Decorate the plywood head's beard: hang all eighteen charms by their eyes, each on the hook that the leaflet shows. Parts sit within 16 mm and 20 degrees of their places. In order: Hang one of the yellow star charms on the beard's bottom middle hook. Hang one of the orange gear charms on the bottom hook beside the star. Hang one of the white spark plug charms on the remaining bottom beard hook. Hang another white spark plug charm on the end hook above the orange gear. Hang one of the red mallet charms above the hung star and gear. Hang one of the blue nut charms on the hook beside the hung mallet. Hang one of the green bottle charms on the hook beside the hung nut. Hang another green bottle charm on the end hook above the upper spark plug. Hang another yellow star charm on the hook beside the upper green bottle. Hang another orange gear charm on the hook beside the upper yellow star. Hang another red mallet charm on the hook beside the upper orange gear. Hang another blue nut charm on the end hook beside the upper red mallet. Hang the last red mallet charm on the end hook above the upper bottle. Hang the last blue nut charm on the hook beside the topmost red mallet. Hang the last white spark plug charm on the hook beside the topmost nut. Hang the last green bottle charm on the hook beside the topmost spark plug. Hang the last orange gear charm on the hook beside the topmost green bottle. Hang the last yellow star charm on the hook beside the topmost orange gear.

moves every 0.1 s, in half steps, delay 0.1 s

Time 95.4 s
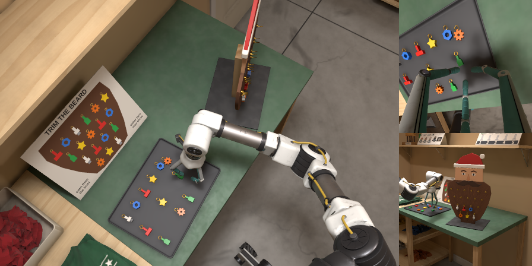C567 R472838349493600496599508507033t500477699i520511699m480511700e568780339

R454514491507522480500e420480495
R476508495506514489500e457480504
R489504497e478482509
hold
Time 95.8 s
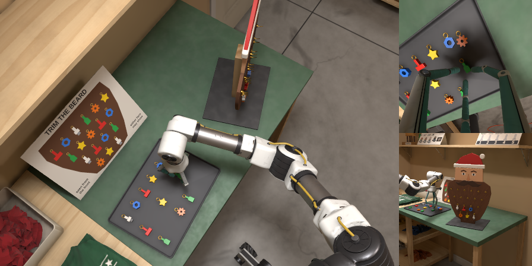C567 R468840348500600499600500499033t500477699i520511699m480511700e557777339

R497500497501500499500
hold
hold
hold
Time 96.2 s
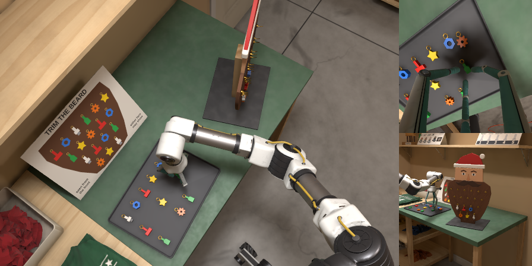C567 R467840348500600500600500499033t500477699i520511699m480511700e556776339

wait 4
R500498500
hold
hold
R500498497
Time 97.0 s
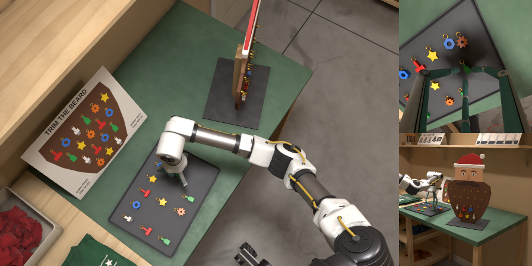C567 R468840348500600500600500499033t500477699i520511699m480511700e556776339

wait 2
R501502499
R500508500
R501518501
R501526501
R500528500
